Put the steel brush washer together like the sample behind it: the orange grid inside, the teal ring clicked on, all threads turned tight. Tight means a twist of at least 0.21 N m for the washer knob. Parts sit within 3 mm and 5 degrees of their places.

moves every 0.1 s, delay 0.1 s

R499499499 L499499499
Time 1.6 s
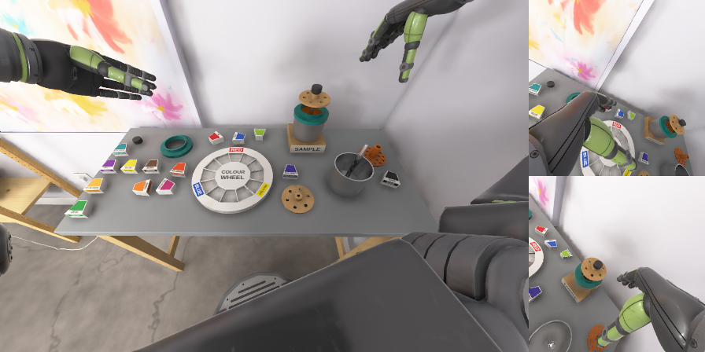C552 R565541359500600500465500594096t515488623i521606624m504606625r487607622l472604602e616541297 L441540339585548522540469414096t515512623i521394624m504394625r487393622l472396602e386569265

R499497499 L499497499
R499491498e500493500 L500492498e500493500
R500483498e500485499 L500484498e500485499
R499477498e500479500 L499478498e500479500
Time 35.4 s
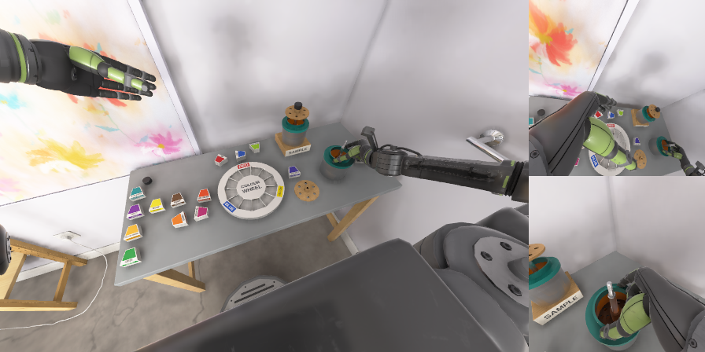C552 R574624372447574541562501578054t514499625i515591626m506545563r490543556l478541551e624552279 L441540338585548522540469414096t515512623i521394624m504394625r487393622l472396602e385569264

R499493499501501500500t501506501i500494501
Rt500499500i500501500
R498494498500502500500t501497500i501503500
R500497496t501495500i501505500
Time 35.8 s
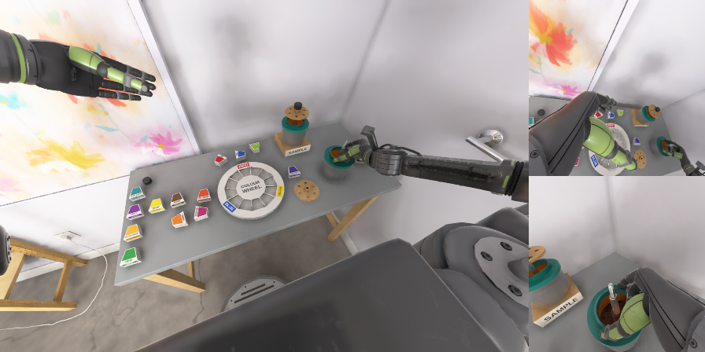C552 R573623373448574543563500578055t513498625i514591626m506545563r490543556l478541551e624552279 L441540338585548522540469414096t515512623i521394624m504394625r487393622l472396602e385569264

R501488497t501491498i501512498m500499505r500498503l500500503
R505476496500498500500i501510498m500499506r500497504l500499503
R515471486i501508498m500500507r500498507l501498506
R525472477500498500500m500500506l500499504
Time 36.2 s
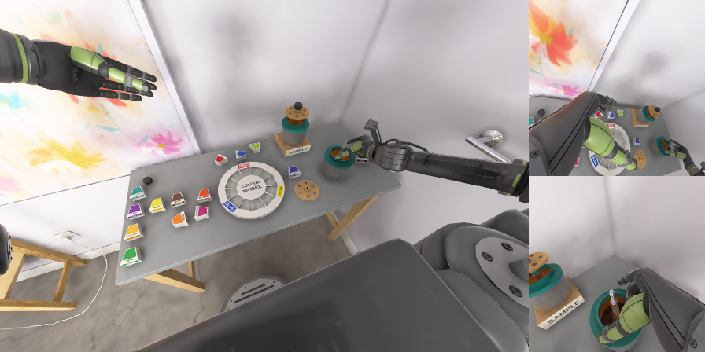C552 R575617372448574542563500577067t514490624i515602625m506544567r490541559l478541553e625552276 L441540338585548522540469414096t515512623i521394624m504394625r487393622l472396602e386569265

R526478476t500499500m500500505r500500504l500500503
R521486481l500500502
R512493489m500500502r500500502
Rr500500502
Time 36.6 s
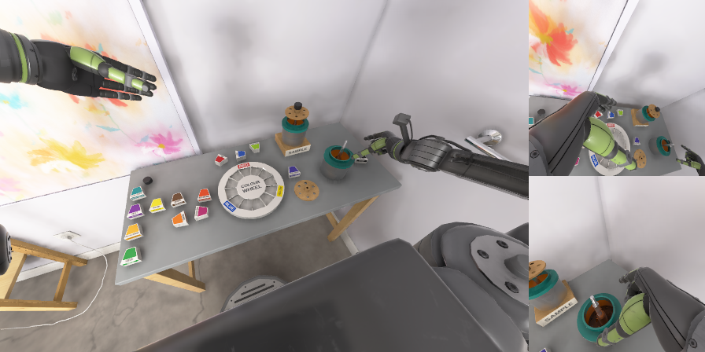C552 R585608364447574542562500578072t515488623i515605624m506544573r490540564l478540557e628548261 L441540338585548522540469414096t515512623i521394624m504394625r487393622l472396602e385569265

Rl501500501
hold
hold
Rl500499501
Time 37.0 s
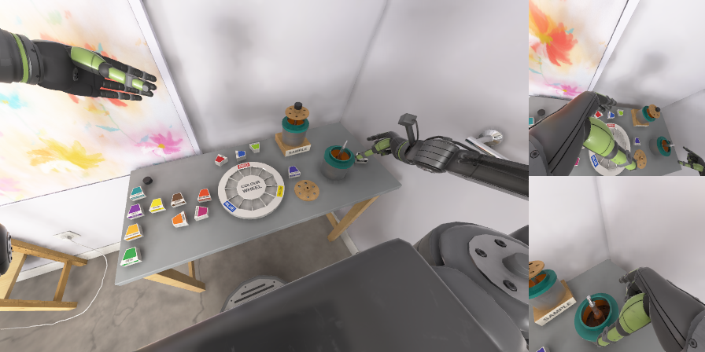C552 R586608363447574542562500578071t515488623i515605624m506544574r490540566l479540559e628548259 L441540339585548522540469414096t515512623i521394624m504394625r487393622l472396602e385569265

R500499497
hold
hold
hold
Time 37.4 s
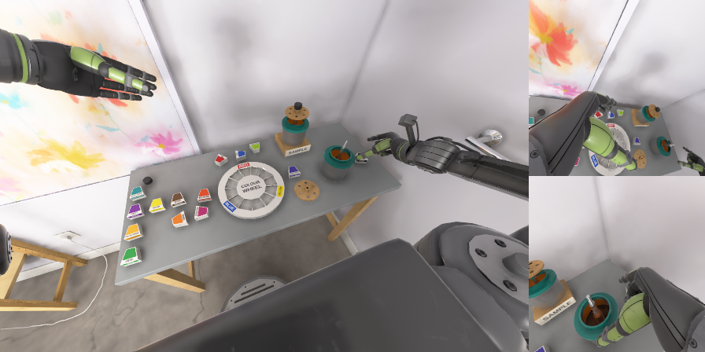C552 R586608363447574542562500578071t515488623i515605624m506544574r490540566l478539560e628548259 L441540339585548522540469414096t515512623i521394624m504394625r487393622l472396602e385569265

R494500489500498501500t501516501i500489501
R487501478501496501500e501503483
R480504465501494501500t500514501i499487501e500506475
R473507457501491502500t500510500i500487500
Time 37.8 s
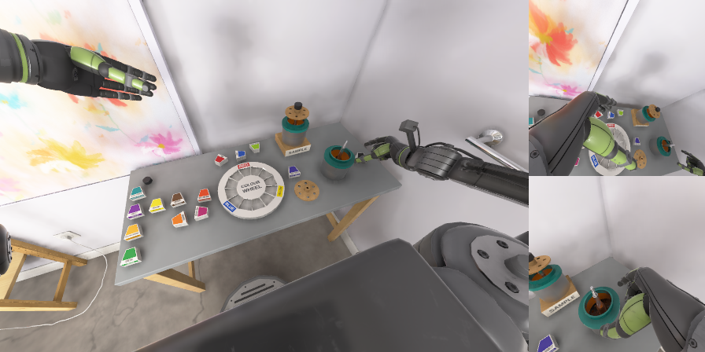C552 R582608357445573540559500581052t516502624i515595625m506544574r490540566l478539560e628548255 L441540338585548522540469414096t515512623i521394624m504394625r487393622l472396602e385569265

R465515459501488501500t500506500i500491501r500500499l501500499
R458524466501486500500t500505500i500497500r501500500l501500500
R455533479500486499500t500505500i500495500r500500499
R457539491499486499500t500514499i501486499m500500497r500500498l500501498
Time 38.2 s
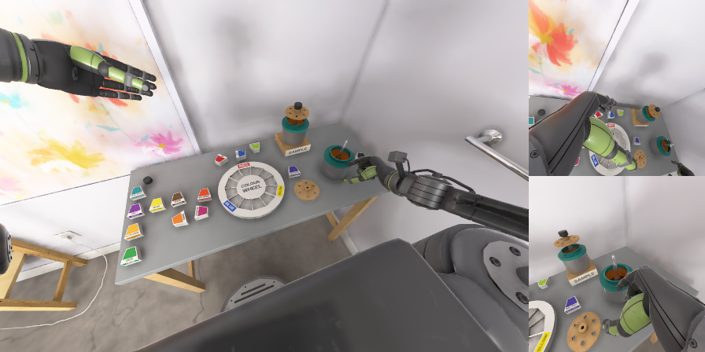C552 R567616341438572531544499590040t515510625i515585626m506544574r490540566l479539559e628553247 L441540339585548522540469414096t515512623i521394624m504394625r487393622l472396602e386569266

R467535502499489498500t500503500i500496500m500499500r499500500l500501500e499516539
R477529508499493498500t500496500i500503500m500500501r500500501l500500501e497498552
R482526510499494498500e493483564
R483523510499494498500e489483561
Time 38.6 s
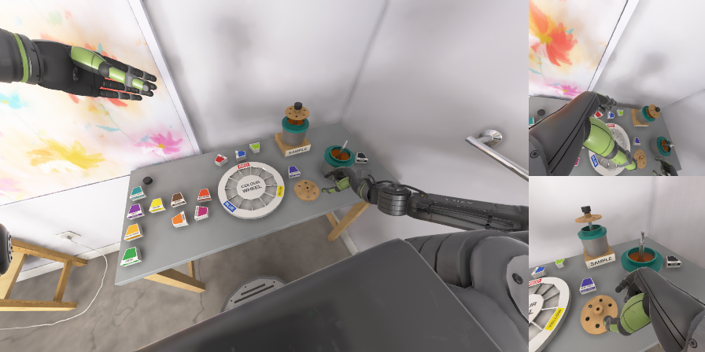C552 R553631342436574521530500595034t515513625i515581626m506543574r490540566l479539559e627559263 L441540339585548522540469414096t515512623i521394624m504394625r487393622l472396602e385569265

R485518509500496499500e486490549
R491510505500498499500e490495529
hold
hold
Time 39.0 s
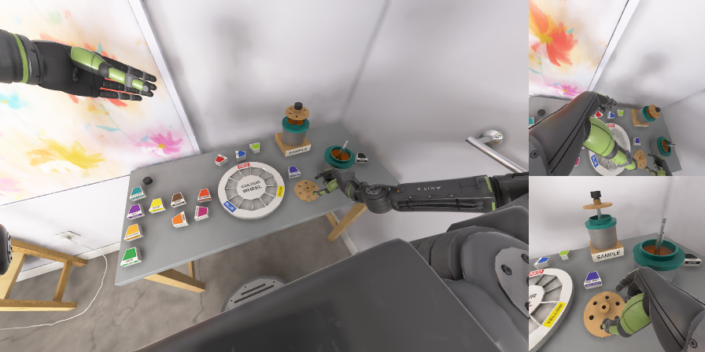C552 R548639344436575516525500597038t515510625i515583625m506544574r490540566l479539560e623554283 L441540338585548522540469414096t515512623i521394624m504394625r487393622l472396602e386569265

hold
hold
R499499499
R496501500t500505500i500495500
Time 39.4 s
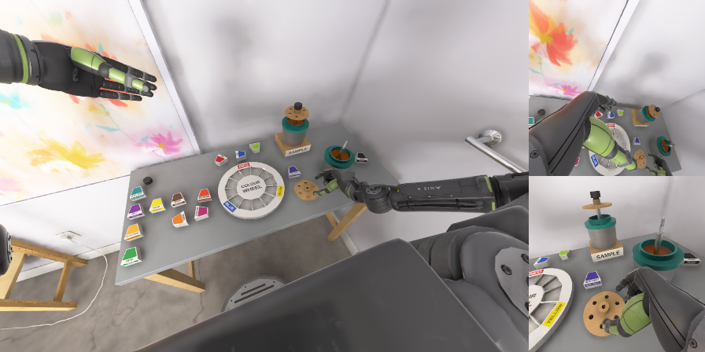C552 R549639345436575516525500597038t515510625i515583625m506544574r490540566l479539560e623554284 L441540338585548522540469414096t515512623i521394624m504394625r487393622l472396602e385569265

R490506502
R486510503501499500500t500505500i500495500e487502526
R487511503t500504500i500495500e489508518
R489511502t500503500i500495500e493512510
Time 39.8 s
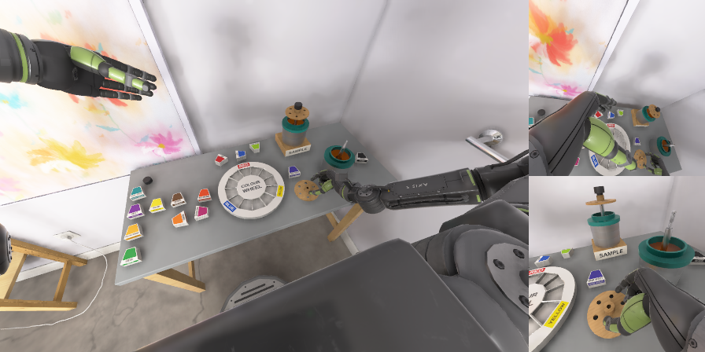C552 R545642346436575516524500597031t515515625i515578625m506544574r490540566l479539560e619554291 L441540338585548522540469414096t515512623i521394624m504394625r487393622l472396602e386569265

R493510500t500504500i500495500e495512506
R497510499t500504500i500495500e497510503
R499506498t500504500i500495500e499507500
Rt500505500i500495500
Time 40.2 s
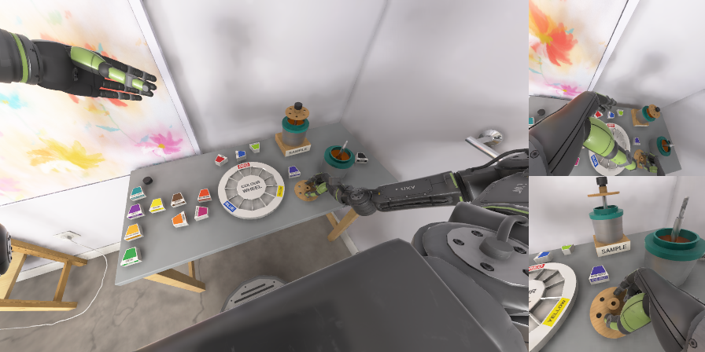C552 R542647346436575516525500597023t516519625i515572626m506544574r490540566l479539560e617559294 L441540338585548522540469414096t515512623i521394624m504394625r487393622l472396602e386569265

R499500499t499505500i500495500
R499500499500500500500t499505500i500495500
Rt499505500i500495500
Rt498506500i500494500
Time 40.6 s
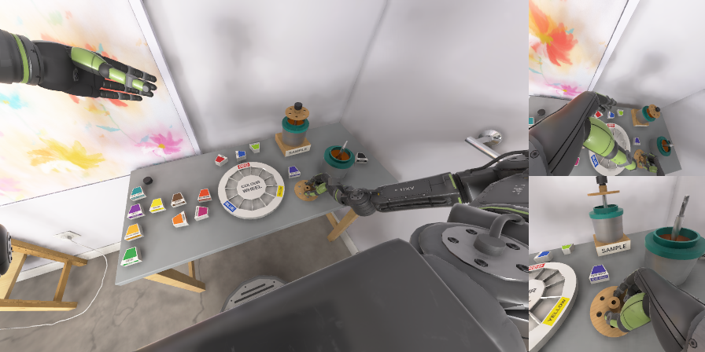C552 R542647346436575516525500597016t517523625i516566626m506544574r490540566l479539560e617560294 L441540338585548522540469414096t515512623i521394624m504394625r487393622l472396602e386570265

Rt498506500i500494500
R500499499t498507499i500499499
Rt498507499i500500499
Rt499507498i501492498m500500499r500500499l500500499
Rt499511497i502484496m500500497r500500497l500500498
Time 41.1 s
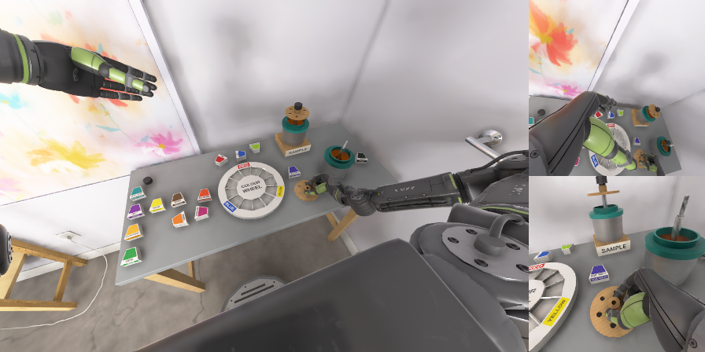C552 R542647346436575516525500597011t517528625i515564626m506544575r490540566l479539560e617560294 L441540338585548522540469414096t515512623i521394624m504394625r487393622l472396602e386569265

Rt500515495i503479494l501500497
Rt499511497i502487496m500500497r500500497
R499491499t499509498i501491498m500500497r500500497l501501497
R499480499i501491497m500500497r500500497
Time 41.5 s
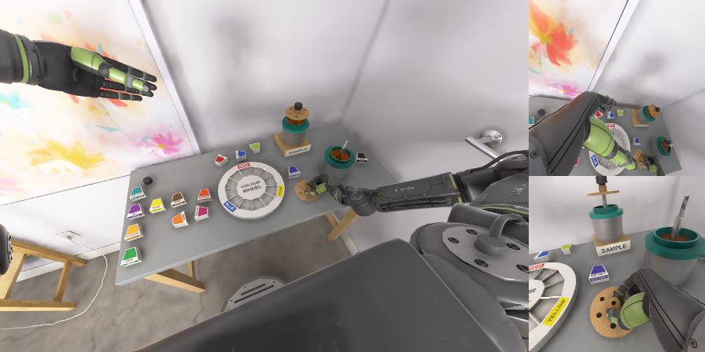C552 R542647346436575516525500597009t517528625i515561626m506544572r490540563l479539557e617560294 L441540338585548522540469414096t515512623i521394624m504394625r487393622l472396602e386569265

R502468500t501509498m500500497r500500497l500500498
R506460501500501500500m500500497r500500497l500500498
R511451504500502501500m500500497l500500498
R515443506500502501500m500500497r500501498l500501498
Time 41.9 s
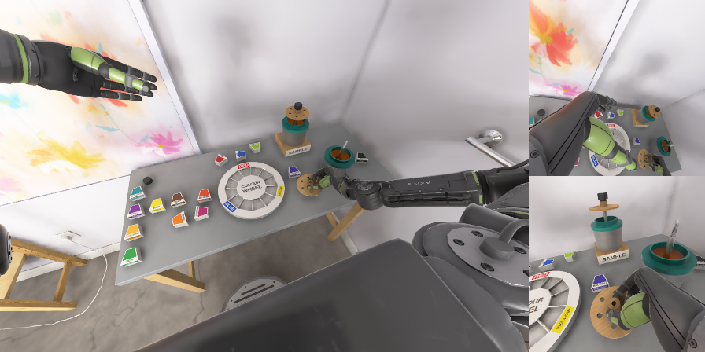C552 R544633347436575517526500597010t516528625i515561626m507544567r490540559l479540554e623553283 L442540338585548522540469414096t515512623i521394624m504394625r487393622l472396602e386569265

R518438508500502500500t501511497i502490497m500500497r500501498
R519438508500502500500t501513497i502488497m500500497l500501499
R520438508500502500500t501515496i502487496m500501498r500501499l500501499
R522440509500502500500t501516495i502485495r499501499l500501499
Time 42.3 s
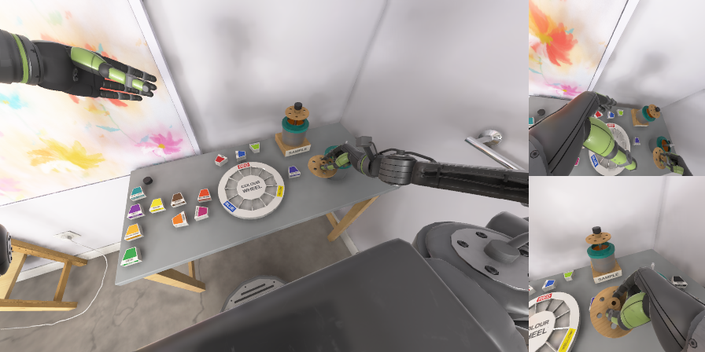C552 R552607351437575519529500596010t516528625i516561626m507544564r490541557l478541552e627543267 L441540338585548522540469414096t515512623i521394624m504394625r487393622l472396602e385570265

R531450514500503500500t502518495i503483494l500501499
R543464520500505500500t502519494i503482493r499501499
R551483525501506501500
R554500526501506501500r500501499
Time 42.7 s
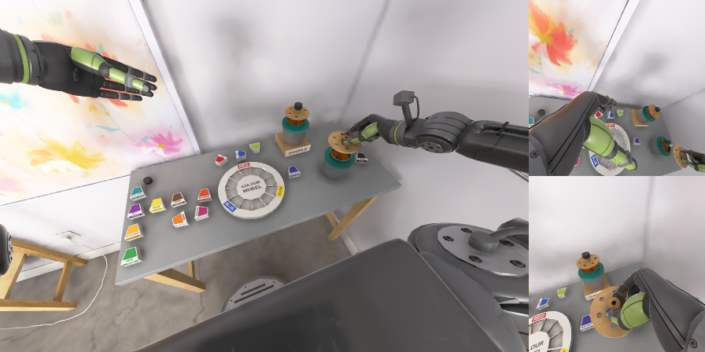C552 R565589358438575522533500594010t516529625i516561626m507545563r490542557l478542551e627535261 L441540339585548522540469414096t515512623i521394624m504394625r487393622l472396602e386570265

R553513525501506500500t502516495i503484494
R547521522501506499500t502518495i503482494
R537521517500504499500
R526516511500503500500
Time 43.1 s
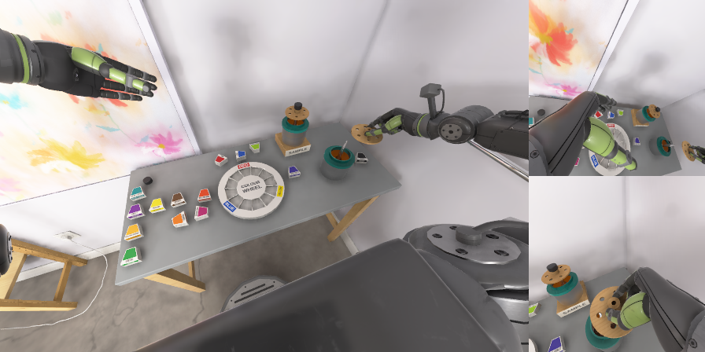C552 R587594370440575529542499591010t517528625i516561626m507545563r490543556l478542551e626532264 L441540339585548522540469414096t515512623i521394624m504394625r487393622l472396602e385570265

R514508505
Rt501517495i503483494m500500499
Rt501512497i502488496
Rt500508498i501491497
